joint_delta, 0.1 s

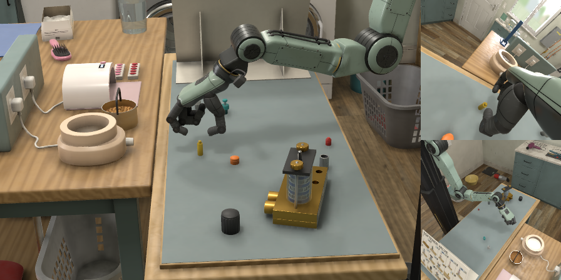R joints 1 9 98 -15 -73 24, 638 -42 65, 0 0 -100, 91 -42 0, 29, tips 22 23 129, 22 90 131, 8 53 90, -13 48 79. Torso joints 793. Base. Camera 1059 1447 808, -26 -86 -44, -95 31 -3

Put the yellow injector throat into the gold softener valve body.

R500499492499509502499t500502500i500498500m500500500r500500500
